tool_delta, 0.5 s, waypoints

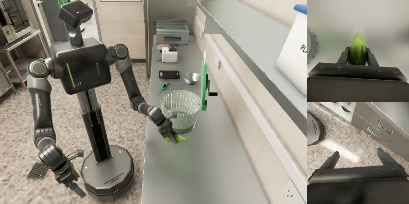R -329 789 428, 31 95 -5, 53 -22 -82, 110. L 128 830 728, 58 80 -15, -14 -9 -99, 45. Camera 1888, 0 61 79, 100 0 0

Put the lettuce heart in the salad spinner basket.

R501500500500500500500 L566436429488500509499
